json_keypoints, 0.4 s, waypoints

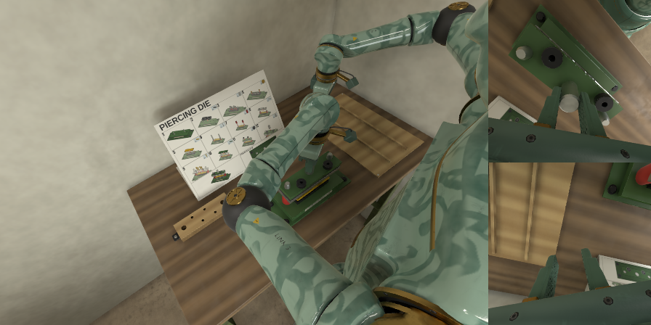R 445 -367 155, 0 0 -100, -19 98 0, 35. L 350 -132 155, 0 0 -100, -23 97 0, 26. Base. Camera 156 298 779, 46 -41 -79, -77 -63 -12
{"right": {"points": [444.9, -366.7, 275.3, 449.9, -394.0, 155.3, 439.6, -340.1, 155.2]}, "left": {"points": [349.4, -132.3, 274.8, 344.4, -110.2, 154.8, 355.1, -154.7, 154.8]}, "base": [0.0, 0.0, 0.000]}

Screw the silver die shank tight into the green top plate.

{"right": {"points": [445.3, -366.3, 275.2, 450.2, -393.7, 155.3, 439.9, -339.8, 155.2]}, "left": {"points": [350.8, -132.2, 275.3, 357.3, -124.2, 155.3, 345.0, -140.0, 155.3]}, "base": [0.1, -0.1, 0.000]}
